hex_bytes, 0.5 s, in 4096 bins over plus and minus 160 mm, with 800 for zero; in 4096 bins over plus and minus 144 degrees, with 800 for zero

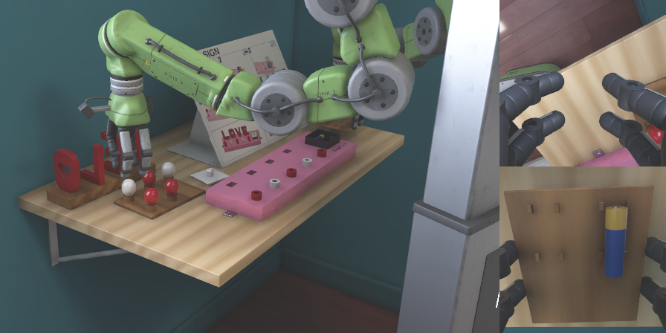R 282 684 1943, 0 100 0, -85 1 53, 95, tips 18 -56 147, 18 54 147, -18 55 147, -18 -56 147. L -210 556 1267, 0 100 0, -46 0 89, 30, tips 18 23 147, 18 -23 147, -18 -23 147, -18 23 147. Base. Camera 732, 2 40 92, 100 -4 0

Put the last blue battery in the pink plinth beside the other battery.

7F58089667FF8008085EB800800800800800800800800800800800800800800800800800800C32800800800800800800800800800800800800800800800
